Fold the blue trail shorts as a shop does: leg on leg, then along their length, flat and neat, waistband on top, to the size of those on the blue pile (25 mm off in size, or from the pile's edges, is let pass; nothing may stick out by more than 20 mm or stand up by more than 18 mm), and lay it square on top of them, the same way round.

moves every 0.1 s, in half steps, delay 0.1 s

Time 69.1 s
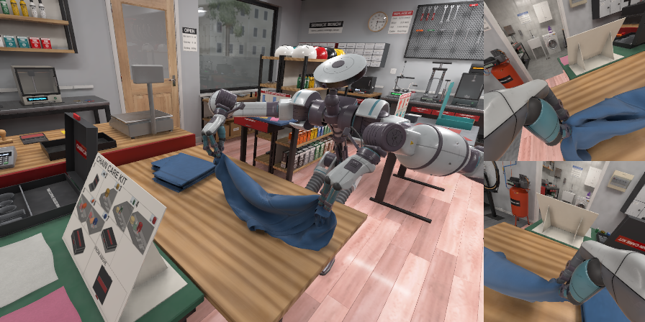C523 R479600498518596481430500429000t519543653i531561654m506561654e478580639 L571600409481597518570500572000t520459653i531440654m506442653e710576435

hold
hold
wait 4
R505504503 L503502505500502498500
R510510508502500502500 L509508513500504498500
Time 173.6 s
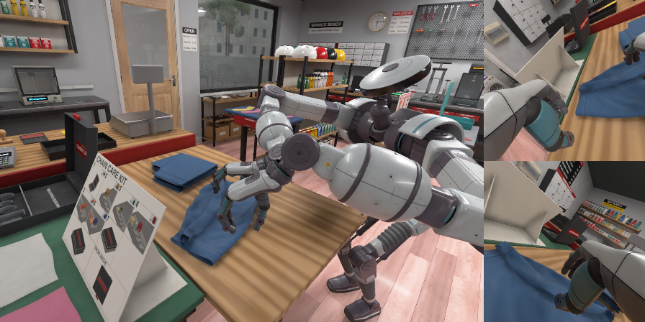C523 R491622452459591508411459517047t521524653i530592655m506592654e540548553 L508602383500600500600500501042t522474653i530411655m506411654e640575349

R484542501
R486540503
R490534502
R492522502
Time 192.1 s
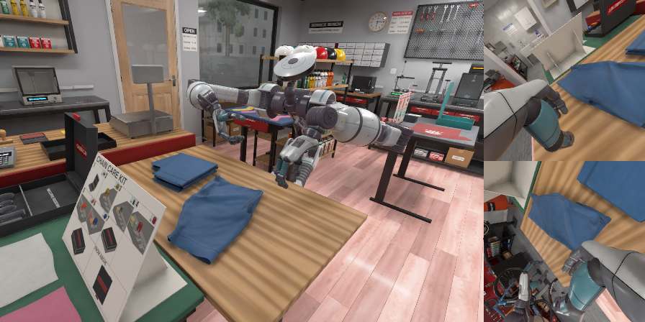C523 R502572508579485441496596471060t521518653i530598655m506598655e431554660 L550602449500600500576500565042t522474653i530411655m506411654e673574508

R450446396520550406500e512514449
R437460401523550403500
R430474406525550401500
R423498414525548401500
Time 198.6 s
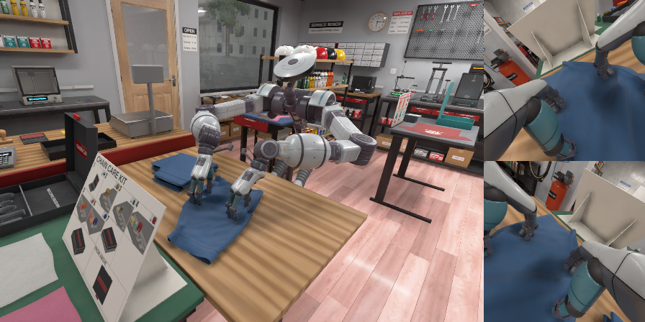C523 R468637472505600498465500406076t521510653i530607655m506606655e453584612 L506637450495600503555500583077t521490653i530393655m506393654e635589502

hold
R500502500 Li500500499
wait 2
Rm500501500
R500504500t500504500i500497500m500497500 Lt500497500i500505501m500503501
R500506500t500505500i500495500m500495500 L500506500t500496500i500506501m500505501
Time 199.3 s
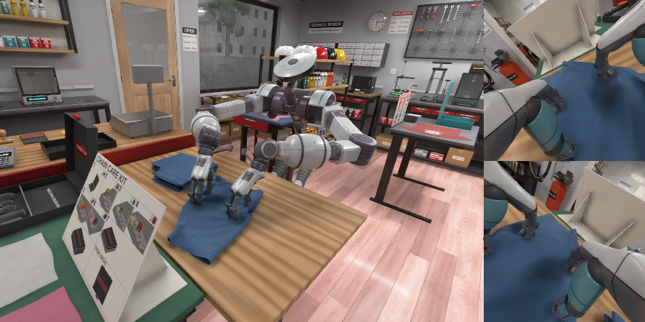C523 R468638472504600498465500406077t521510653i530606655m506607654e453584612 L506637450495600502555501583077t521491653i530393654m506394654e635589502

R500506500t500505500 Lt500496500i500506500m500505500
R500506498t500504500i500495500m500495500 Lt500496500i500505500m500505500
Rt500504500i500495500m500495500 Lt500496500i500505500m500505500
Rt500504500i500495500m500495500 Lt500496500i500505500m500505500
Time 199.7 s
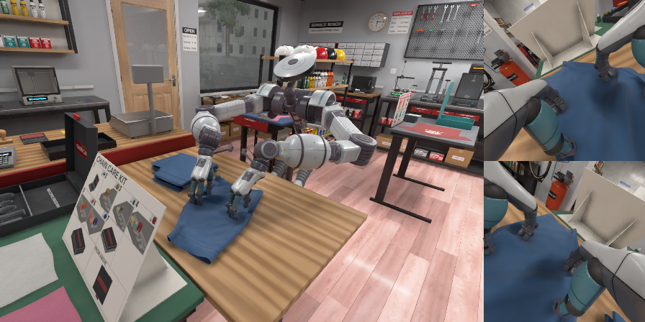C523 R468638472504600498465499406067t521514653i530601655m506602654e453584612 L506637450495600502555501583067t521487653i530400655m506398654e635589502

Rt500504500i500495500m500495500 Lt500496500i500505500m500505500
Rt500504500i500495500m500495500 Lt500496500i500505500m500505500
Rt500504500i500495500m500495500 Lt500496500i500505500m500505500
Rt500504500i500494500m500495500 Lt500496500i500506500m500505500
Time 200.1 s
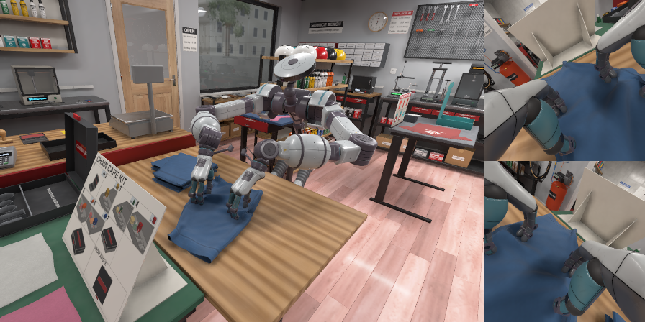C523 R468638472504600498465499406059t521517653i530596655m506597654e453584612 L506637450495600502555501583058t522483653i530406655m506402654e635589502

Rt500504500i500494500m500495500 Lt500496500i500506500m500505500
Rt500505500i500494500m500495500 Lt500495500i500506500m500505500
Rt500505500i500494500m500495500 Lt500495500i500506500m500505500
Rt500505500i500494500m500495500 Lt500495500i500506500m500505500
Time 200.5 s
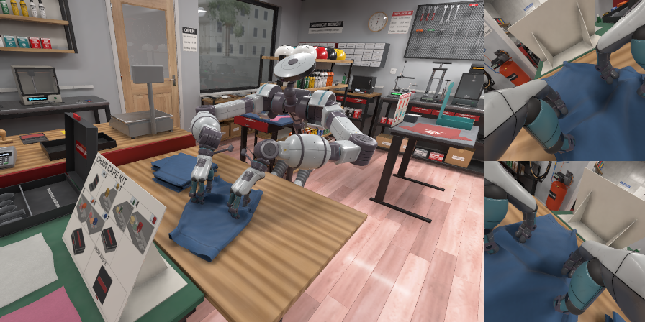C523 R468638472504600498465499406050t521520654i530590655m506592654e453584612 L506637450495600502555501583049t522479654i530413655m506407654e635589502

Rt500505500i500493500m500495500 Lt500495500i500507500m500505500
Rt500506500i500493500m500495500 Lt500494499i500507499m500505500
Rt500506499i500493499m500495500 Lt500494499i500507499m500505500
Rt500506499i500492499m500495500 Lt500494500i500507500m500505500
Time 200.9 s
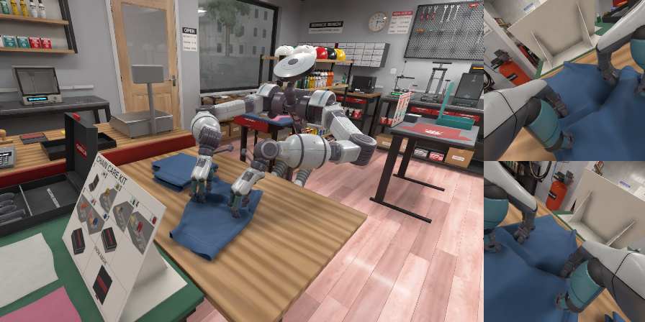C523 R469638472504600498465499406040t522525654i530583655m506587654e453584612 L506637450495600502555501583038t522474653i530420655m506412654e635589502

Rt500506499i500493499m500495500 Lm500505500
Ri500494500m500495500 Lt500496500i500506500m500505500
Rt499504500i500495500m500495500 Lt500494500i500508499m500505500
Rt499504500i500495500m500495500 Lt500494500i500508499m500505500
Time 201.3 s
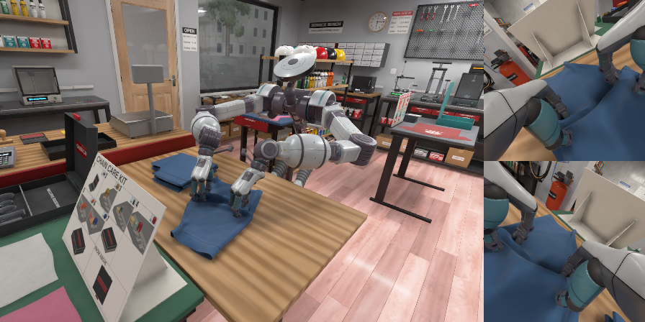C523 R468638472504600498465500406028t522530653i530575655m506581654e453584612 L506637450495600502555501583028t522470653i530426655m506417654e635589502

Rt500504500i500494500m500495500 L502506500t500494500i500507499m499505500
Rt500505500i500495500m500495500 Lt500493499i500507499m499505500
Rt500505500i500494500m499495500 Lt499493499i499507499m500505500
Rt500506500i500493500m499495500 Lt499493499m500505500
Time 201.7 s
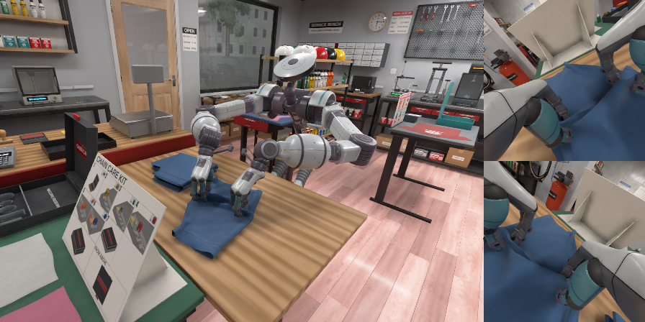C523 R469638472504600498465500406019t522533653i530570655m506576655e453584612 L506637450495600502555501583018t522466654i530432655m506423655e635589502

Rt500506500i500493499m500495500 Lt500496500m500505500
Rt500507500i500492499m500495500 Lt500499500i500501500m500506500
R498506500t500503499m500494499 Li500501499m500506499
Ri500497499m500494500 Lt500496499i500503499m500502499
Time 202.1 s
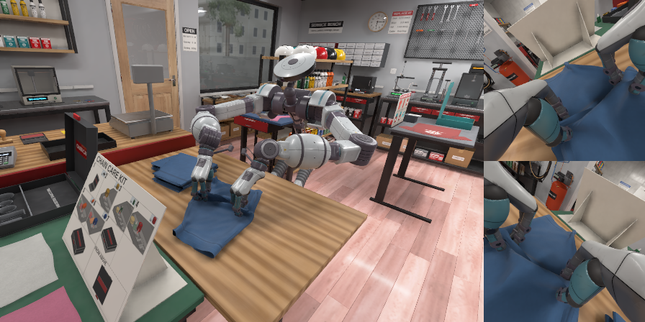C523 R469638472505600498465500406013t522535654i530565656m506572655e453584612 L506637450495600502555501583014t522465654i530433655m506427655e635589502

Rm500494500 Lt500488497i500507497m500502498
Rm500494499 Lt501481495i500512496m500505497
Rt500512498i499494498m500498498 Lt501477493i499514494m501507497
Rt501519496i499490496m501496497 Lt501479494i499514495
